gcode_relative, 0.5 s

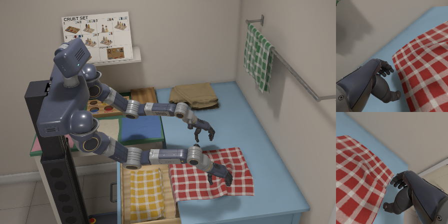R 656 -202 879, 5 2 -100, 100 -1 5, 58, tips 15 10 124, 21 83 126, 4 83 126, -13 84 121, -28 85 109. L 659 125 880, 5 -1 -100, -100 0 -5, 59, tips 15 -10 124, 21 -83 126, 4 -84 125, -12 -84 122, -28 -86 109. Base. Camera 304 -1352 2117, 9 82 -57, 99 -14 -4

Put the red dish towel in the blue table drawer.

T1 G91 G1 X4.8 Y-0.3 Z-2.2 A-1.0 B-0.4 C1.7 S58.1
T2 G91 G1 X4.9 Y-1.5 Z-2.3 A0.7 B-0.6 C-1.9 S58.9
